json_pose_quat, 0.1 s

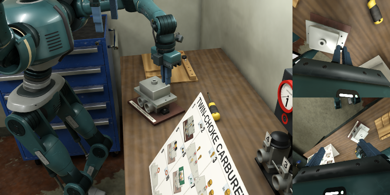R 389 -148 411, 0 0 -100, 0 100 0, 110. L 540 -27 158, 0 2 -100, 80 -60 -1, 8. Base. Camera 738 -925 674, -25 80 -54, 96 26 -5
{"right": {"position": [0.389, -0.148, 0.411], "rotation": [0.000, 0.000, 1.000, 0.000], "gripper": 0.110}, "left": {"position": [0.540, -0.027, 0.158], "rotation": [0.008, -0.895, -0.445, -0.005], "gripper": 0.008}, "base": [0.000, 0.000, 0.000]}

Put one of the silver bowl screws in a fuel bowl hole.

{"right": {"position": [0.390, -0.148, 0.411]}, "left": {"position": [0.539, -0.038, 0.128], "rotation": [0.003, -0.892, -0.452, -0.006], "gripper": 0.000}}
